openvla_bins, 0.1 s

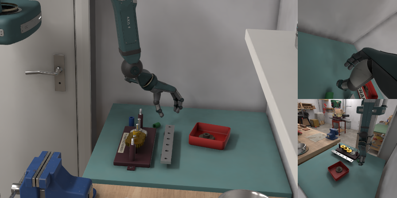R 74 45 1837, 19 93 33, 89 -30 35, 44, tips 16 17 124, 21 76 125, 4 76 125. Camera 775, 3 -93 -37

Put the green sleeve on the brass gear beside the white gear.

123 130 125 118 119 123 107 128 129 128 128 128 128 128 128 128
